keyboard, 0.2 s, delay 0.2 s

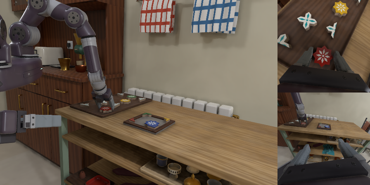R -245 210 525, 56 26 79, 83 -28 -49, 94. L -169 337 1116, 15 84 53, 97 -1 -26, 69. Base. Camera 1120, 1 22 98, 100 -4 0

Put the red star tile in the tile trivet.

L> d11 r23 s9 e4 x11
